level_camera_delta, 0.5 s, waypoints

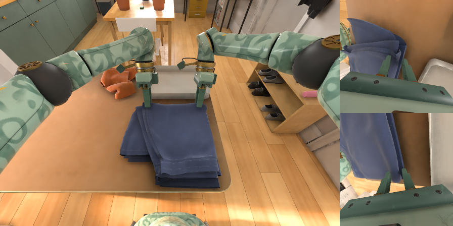R 115 399 358, -7 89 -46, 2 46 89, 31. L -86 400 359, 2 89 -45, 2 45 89, 31. Base. Head 0 53. Camera 462, 0 80 61, 100 0 0

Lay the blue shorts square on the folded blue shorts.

R500500514511500500497 L501500514512500500497 B500500500 E500500
